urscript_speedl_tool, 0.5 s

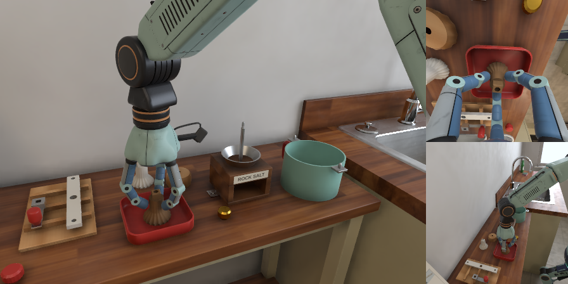R -96 334 465, 0 100 -1, -6 -1 -100, 29, tips 0 -23 146, 21 12 145, -19 10 146. Base. Camera 381, 1 42 91, 100 -3 0

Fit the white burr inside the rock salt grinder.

speedl(in_tool([-0.024, -0.043, -0.100, 0.00, 0.00, 0.00]), a=5)
rq_move(181)
set_thumb([0.000, -0.004, 0.001])
set_index([0.000, 0.000, 0.003])
set_middle([-0.005, 0.003, 0.001])
set_base([0.000, 0.000, 0.000])
